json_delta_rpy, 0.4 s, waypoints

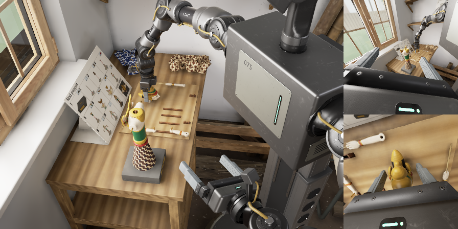R 199 -733 803, 2 -4 -100, -59 -81 2, 80. L 379 129 1304, 7 -100 -7, -92 -4 -39, 110. Base. Camera 641 552 1941, -29 -66 -69, -90 44 -5

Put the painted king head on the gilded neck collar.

{"right": {"position": {"x": 0.1, "y": -0.1, "z": -0.2}, "grip": 0.45}, "left": {"position": {"x": 0.2, "y": 0.0, "z": -0.2}}, "base": {"forward": -0.1, "left": 0.0, "turn_left": 0.0}}
